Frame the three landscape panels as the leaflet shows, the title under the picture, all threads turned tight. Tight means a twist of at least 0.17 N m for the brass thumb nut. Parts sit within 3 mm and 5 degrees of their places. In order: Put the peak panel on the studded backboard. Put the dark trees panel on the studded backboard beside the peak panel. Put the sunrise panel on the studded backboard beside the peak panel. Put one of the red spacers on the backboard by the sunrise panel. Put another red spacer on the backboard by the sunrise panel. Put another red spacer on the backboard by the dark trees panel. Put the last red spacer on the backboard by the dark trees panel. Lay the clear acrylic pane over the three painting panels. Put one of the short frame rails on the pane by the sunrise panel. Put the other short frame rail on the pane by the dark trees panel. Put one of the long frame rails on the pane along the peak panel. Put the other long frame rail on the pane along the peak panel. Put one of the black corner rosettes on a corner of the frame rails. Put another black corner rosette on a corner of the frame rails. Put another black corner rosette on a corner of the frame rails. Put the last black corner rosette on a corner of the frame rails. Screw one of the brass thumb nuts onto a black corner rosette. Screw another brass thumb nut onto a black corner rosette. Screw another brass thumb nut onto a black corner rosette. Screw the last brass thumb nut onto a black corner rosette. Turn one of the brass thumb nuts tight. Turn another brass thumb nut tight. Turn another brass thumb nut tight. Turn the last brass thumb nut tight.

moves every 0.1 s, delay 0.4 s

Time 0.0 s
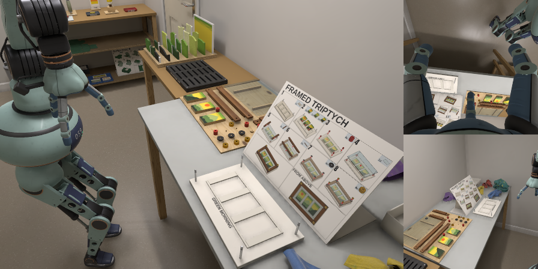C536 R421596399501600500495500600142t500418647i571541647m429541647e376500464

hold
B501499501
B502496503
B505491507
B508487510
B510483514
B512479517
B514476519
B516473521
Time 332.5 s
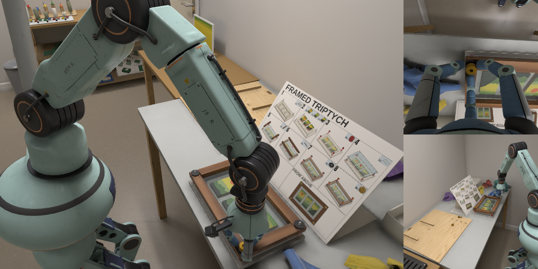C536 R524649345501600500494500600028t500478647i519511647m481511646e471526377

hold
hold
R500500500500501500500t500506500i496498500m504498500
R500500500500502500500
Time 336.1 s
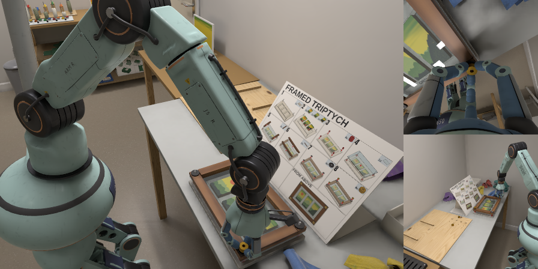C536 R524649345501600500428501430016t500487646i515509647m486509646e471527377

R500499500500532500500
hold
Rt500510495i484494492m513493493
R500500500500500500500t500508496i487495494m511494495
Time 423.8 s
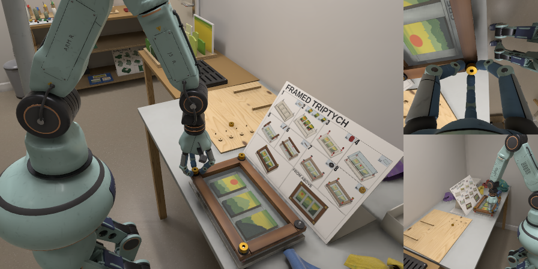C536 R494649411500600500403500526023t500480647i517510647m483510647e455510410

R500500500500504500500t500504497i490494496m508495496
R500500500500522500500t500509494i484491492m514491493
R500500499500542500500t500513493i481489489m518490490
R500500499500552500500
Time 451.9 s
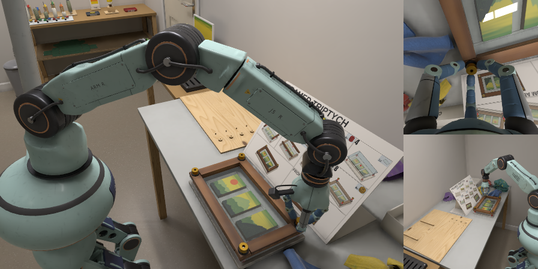C536 R563649362500600500528500596028t500478646i519511647m481511647e488549384

R501500501500449500500
R500500500500468500500
R500500500500489500500
hold
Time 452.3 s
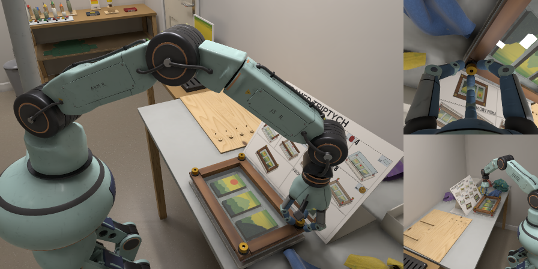C536 R563649362500600500447500585028t500478646i519511647m481511647e488549384

hold
R500500500500502500500t500504500i496497500m505497500
hold
R500500500500501500500t500504500i496497500m505497500
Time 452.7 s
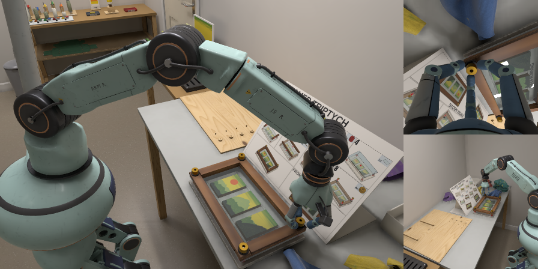C536 R563649362500600500413500550028t500478646i519511647m481511647e488549384

Rt500504500i495497500
Rt500504500i500500499m501499499
R500500499500504500500t500505500i500500499
R500501499500522500500t500504498i492496496m508495496
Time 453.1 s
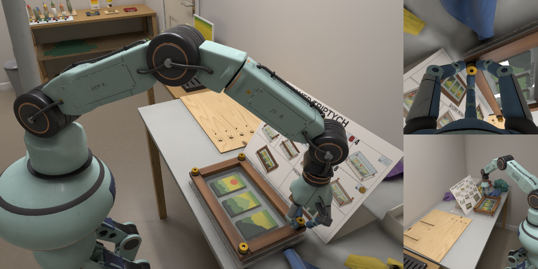C536 R563649363500600500414500551022t500481646i517509647m484509647e488549384

R499501500500542500500t500507496i486492494m515492493
R499500500500552500500t500507495i485492493
R499500499500554500500t500509495i485493492m515492492
R499500499500555500500t500511494i483493491m516492491
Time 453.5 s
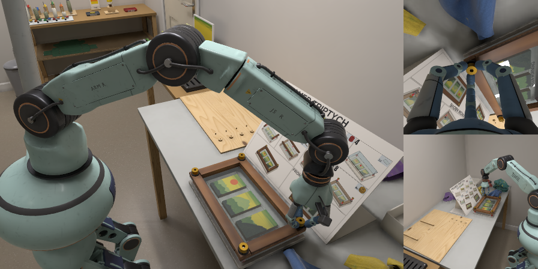C536 R563649362500600500415500553019t500485647i516509647m485509647e488549384

R499500500500555500500t500512494i482492490m518491490
R499500500500555500500
R499500500500554500500
R499500501500555501500
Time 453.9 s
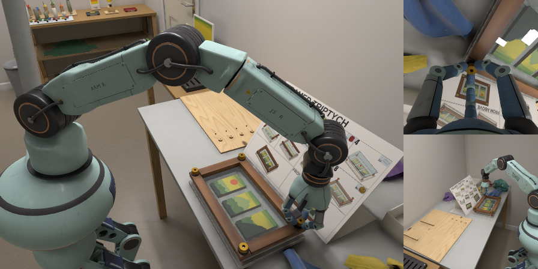C536 R563649362500600501472500596016t500485646i515507646m486508647e488549384

R499500501500555501500
R499500501500555500500
R499500501499554500500
R499500502500555500500
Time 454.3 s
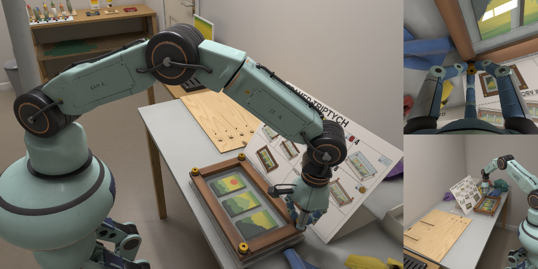C536 R563649362501600501551499586015t500485646i515507646m487508647e488548384

R500500502500555500500
R500500501500555500500
R500500502500556500500
R501500502500554500500
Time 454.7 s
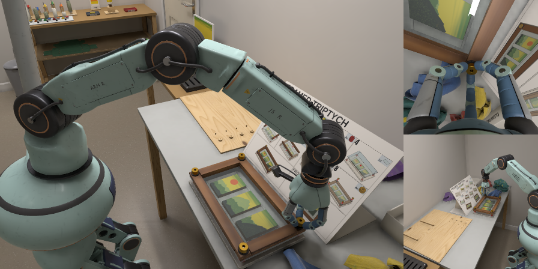C536 R562649362500600500598500519015t500485646i515508646m487508647e488548384

R501500501500554500500
R501500501500555500500
R501500501500555500500
R501500501500555500500
